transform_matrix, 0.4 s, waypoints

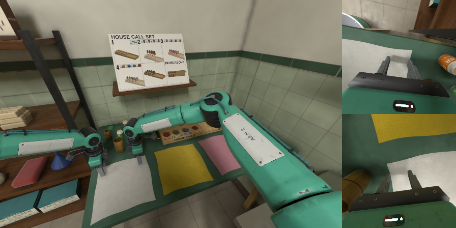R 646 21 847, 0 0 -100, -100 -8 0, 50. L 625 200 846, -1 0 -100, 100 8 -1, 50. Base. Head -15 32. Camera 145 -22 1427, 82 -22 -53, -26 -97 0
right matrix: 0.077 -0.997 0.001 0.646 -0.997 -0.077 0.000 0.021 0.000 -0.001 -1.000 0.847; gripper: 0.050
left matrix: -0.080 0.997 -0.012 0.625 0.997 0.080 0.003 0.200 0.004 -0.012 -1.000 0.846; gripper: 0.050
base: 0.000 0.000 0.000
head: -0.262 0.558

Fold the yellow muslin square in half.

right matrix: 0.077 -0.997 0.002 0.645 -0.997 -0.077 0.000 0.022 0.000 -0.002 -1.000 0.841
left matrix: -0.080 0.997 -0.010 0.624 0.997 0.080 0.002 0.200 0.003 -0.010 -1.000 0.840
